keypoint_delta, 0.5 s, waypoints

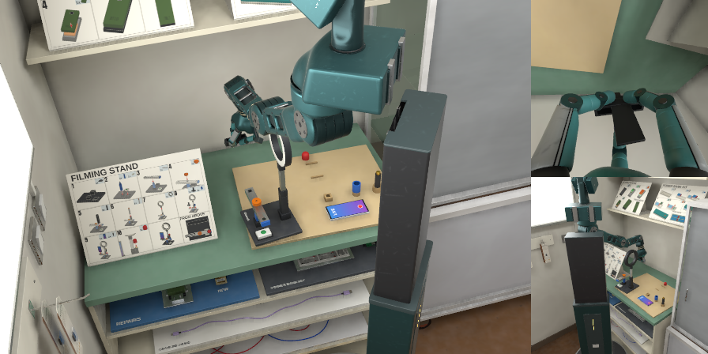R -179 1166 1614, -39 89 24, -92 -40 -1, 19, tips 0 -17 150, 13 8 149, -19 11 152. Base. Camera 1375, -4 64 77, 100 7 0

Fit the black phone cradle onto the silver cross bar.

R485509486499503466530521444t500505498i491494495m515491492 B500500500
